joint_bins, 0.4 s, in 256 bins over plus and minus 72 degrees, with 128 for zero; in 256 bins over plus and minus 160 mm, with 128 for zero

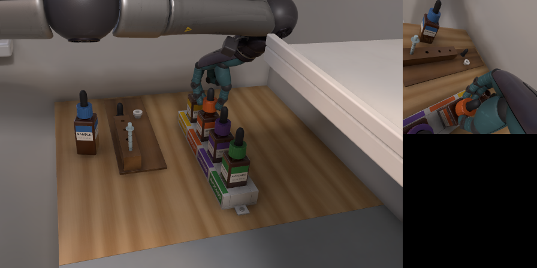R joints 51 86 66 31 -33 96 -112, 588 -294 123, 0 1 -100, 4 100 1, 27, tips 15 24 125, 24 66 126, 6 67 125, -10 40 66, -21 39 60. Torso joints 790. Base. Camera -84 -709 534, 71 46 -53, 57 -82 7

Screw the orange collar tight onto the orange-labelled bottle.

145 122 128 158 133 95 162 25 129 138 125 127 122 126 128 123 126 128 128 125 128 128 126 128 128 128 128
